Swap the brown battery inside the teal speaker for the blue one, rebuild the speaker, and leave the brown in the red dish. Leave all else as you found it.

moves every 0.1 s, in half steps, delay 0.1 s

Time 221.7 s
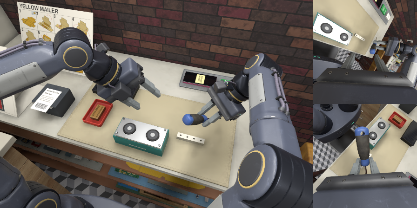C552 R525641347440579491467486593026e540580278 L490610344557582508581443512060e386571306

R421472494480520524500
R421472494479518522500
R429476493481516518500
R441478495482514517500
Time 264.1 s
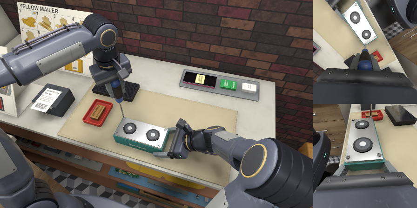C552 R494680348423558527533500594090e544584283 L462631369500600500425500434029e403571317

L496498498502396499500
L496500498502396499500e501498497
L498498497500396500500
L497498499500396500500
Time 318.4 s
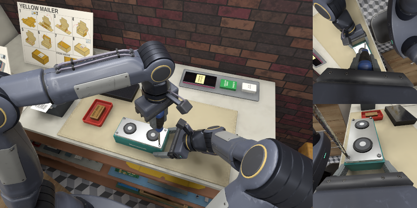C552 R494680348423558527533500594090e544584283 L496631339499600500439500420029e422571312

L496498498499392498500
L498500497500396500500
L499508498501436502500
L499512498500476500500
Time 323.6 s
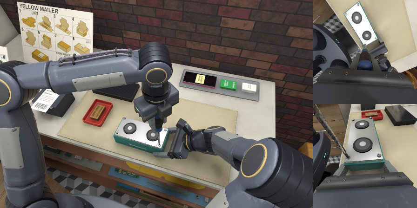C552 R494680348423558527533500594090e544584283 L496632338499600500569501572029e418577329

L499498498502388499500
L499498498499392498500
L499498498499392498500
L499500498500390500500
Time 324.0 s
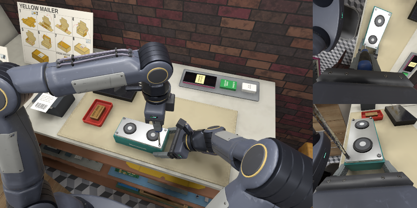C552 R494680348423558527533500594090e544584283 L496632338500600500492500600029e419575324

L499500498500390500500
L500498500500390500500
L499498498500392500500
L497498499500390500500
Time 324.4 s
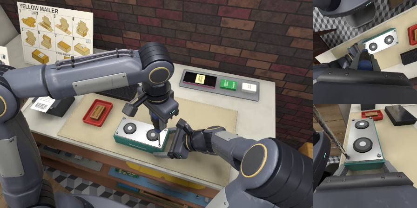C552 R494680348423558527533500594090e544584283 L496632338500600500428500569029e420573321

L497498499502390499500e504496488
L497498499502390499500
L497498499500388500500
L497498499500388500500
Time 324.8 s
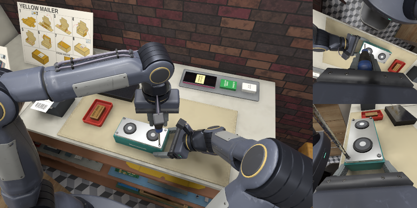C552 R494680348423558527533500594090e544584283 L496632339500600500400500492029e420572317

L497498499500392500500
L497498499502390499500
L497498499502390499500
L497498499500388500500
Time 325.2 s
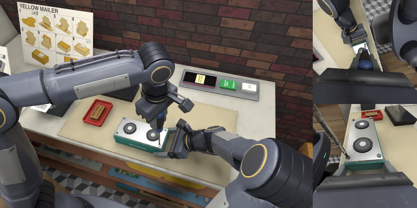C552 R494680348423558527533500594090e544584283 L496632339500600500446500416029e422570312

L497498499499388498500
L498500497502398499500
L498506497502434499500
L499514498
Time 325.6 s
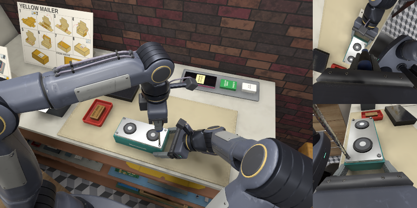C552 R494680348423558527533500594090e544584283 L496632339500600500511500401029e423570309

L497510499500496500500
hold
hold
L498510501500548500500
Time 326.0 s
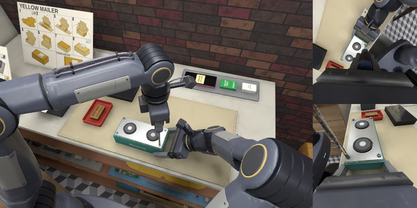C552 R494680348423558527533500594090e544584283 L496633339500600500516500401029e423570308

L500510500500594500500
L500510500500608500500
L500510500500612500500
L499510498500614500500
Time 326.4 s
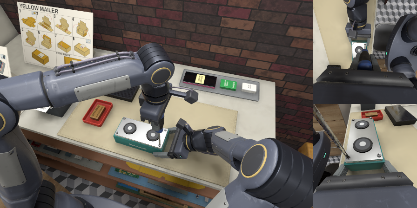C552 R494680348423558527533500594090e544584283 L496633339500600500453500412029e422570311

L499510498500614500500
L499510498500612500500
L499510498500614500500
L499510498500612500500e493510529
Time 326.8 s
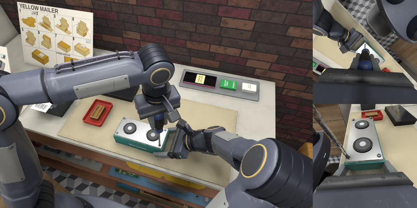C552 R494680348423558527533500594090e544584283 L496633338500600500401500486029e421572316

L499510498500614500500
L497510499500614500500
L499510498500612500500
L499510498500614500500
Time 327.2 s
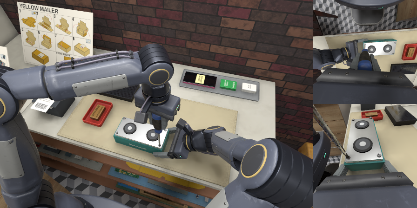C552 R494680348423558527533500594090e544584283 L496633338500600500424500565029e419573321

L499510498500612500500
L497510499500614500500
L497510499500612500500
L497510499500614500500
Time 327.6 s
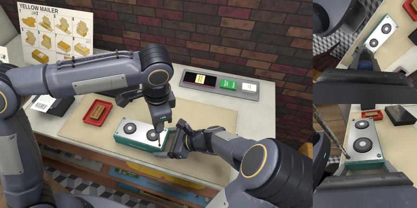C552 R494680348423558527533500594090e544584283 L496633338500600500487500599029e419575324

L497510499500612500500
L497510499500612500500
L497510499500614500500
L498510501500612500500e498518533
